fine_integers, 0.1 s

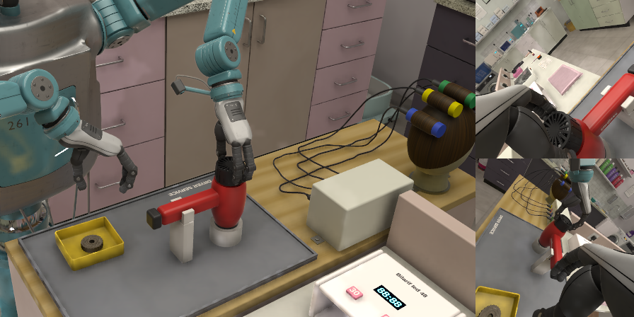R 406 -24 191, 0 0 -100, 64 77 0, 59, tips 15 10 124, 21 84 126, 4 84 125. L 525 196 185, 1 0 -100, -95 31 -1, 51, tips 15 -12 124, 21 -79 126, 4 -78 125. Base. Camera 1184 -571 855, -54 65 -54, 74 67 7
40598,-2375,19097,10708,29515,9,5887,1539,1004,12416,2130,8406,12563,419,8376,12525,52521,19649,18525,-18425,25413,-112,5137,1502,-1210,12448,2130,-7861,12555,378,-7835,12512,0,0,0

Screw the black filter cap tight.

40596,-2399,19114,10707,29514,9,5899,1552,951,12412,2124,8443,12555,423,8394,12529,52494,19604,18515,-18091,25655,-109,3437,1810,-5104,11362,2036,-5412,11956,480,-6726,12230,1,0,0
